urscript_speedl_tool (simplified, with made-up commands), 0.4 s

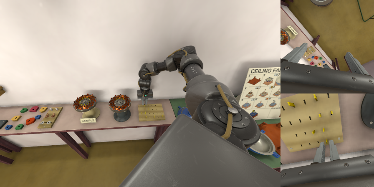R 34 636 571, 0 100 -1, -100 0 -7, 14. L -554 194 109, 0 100 0, -69 0 -72, 110. Base. Head -46 43. Camera 692, 0 68 73, 100 0 0

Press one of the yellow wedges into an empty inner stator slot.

right: speedl(in_tool([-0.001, -0.002, 0.016, 0.00, 0.00, 0.00]), a=5)
right: rq_move(223)
left: speedl(in_tool([0.000, 0.000, 0.000, 0.00, 0.00, 0.00]), a=5)
left: rq_move(0)
set_base([0.000, 0.000, 0.000])
set_head([0.00, 0.00])
